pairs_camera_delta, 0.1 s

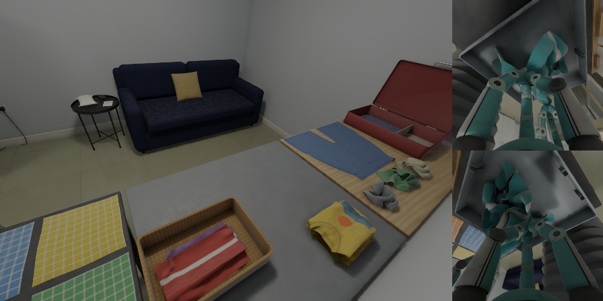R -1101 368 268, 9 72 69, -69 -45 56, 0, tips 0 -6 147, 7 4 148, -8 4 149. L -982 337 323, -23 82 52, 53 55 -64, 2, tips 0 6 147, 8 -6 148, -8 -7 148. Base. Camera 1492, 8 -79 -61

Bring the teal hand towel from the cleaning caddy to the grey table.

R: position x=+1 y=-6 z=-6 rotation rx=-0.3 ry=+0.0 rz=+0.5 grip=+50 thumb thumb_x=+0 thumb_y=+31 thumb_z=-24 index index_x=-38 index_y=-22 index_z=-37 middle middle_x=+40 middle_y=-23 middle_z=-40 | L: position x=+1 y=-5 z=-5 rotation rx=+0.2 ry=+0.2 rz=-0.1 grip=+45 thumb thumb_x=+0 thumb_y=-32 thumb_z=-24 index index_x=-37 index_y=+23 index_z=-38 middle middle_x=+37 middle_y=+23 middle_z=-38
